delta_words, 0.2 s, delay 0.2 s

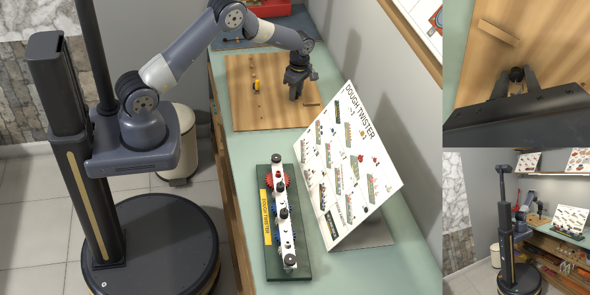R 251 1141 1400, 0 100 0, -67 -1 -74, 32. Base. Camera 1162, -1 71 70, 100 2 0

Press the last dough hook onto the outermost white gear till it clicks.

R right 0 tipaway 0 close 32 B500500500
